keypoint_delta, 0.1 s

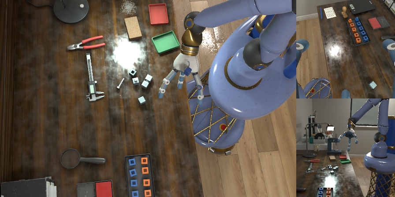R 167 1070 367, -12 67 -73, -80 37 47, 140, tips 0 -78 147, 67 39 147, -67 39 147. Camera 1363, 5 95 31, 100 -5 0

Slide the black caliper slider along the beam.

R472507508459504501507493505t500510499i490494499m510494499
